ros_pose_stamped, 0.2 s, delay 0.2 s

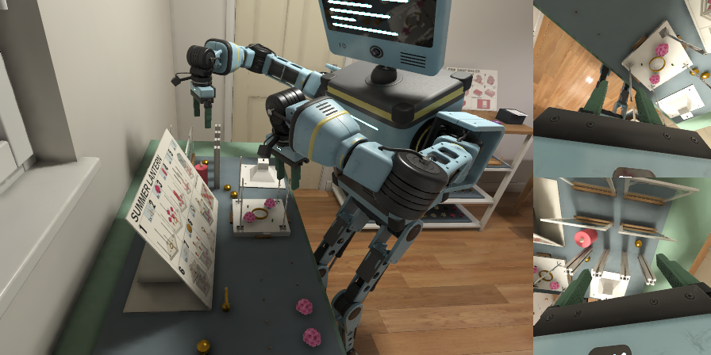R 484 -400 1092, 1 1 -100, 0 -100 -1, 110. L 407 62 1086, -18 -3 -98, 17 -99 0, 47. Base. Camera 827 648 1514, -45 -74 -51, -88 47 8
right_pose: {position: {x: 0.4841, y: -0.4004, z: 1.0921}, orientation: {x: -1.000, y: 0.000, z: -0.003, w: 0.003}}
right_gripper: {position: 0.1100}
left_pose: {position: {x: 0.4067, y: 0.0618, z: 1.0857}, orientation: {x: 0.992, y: 0.083, z: -0.090, w: 0.007}}
left_gripper: {position: 0.0474}
base: {forward: 0.0000, left: 0.0000, turn_left: 0.000}

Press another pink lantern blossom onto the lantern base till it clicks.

right_pose: {position: {x: 0.4842, y: -0.4006, z: 1.0922}, orientation: {x: -1.000, y: 0.000, z: -0.003, w: 0.003}}
left_pose: {position: {x: 0.4276, y: 0.1300, z: 1.0622}, orientation: {x: 0.994, y: -0.064, z: -0.088, w: -0.007}}
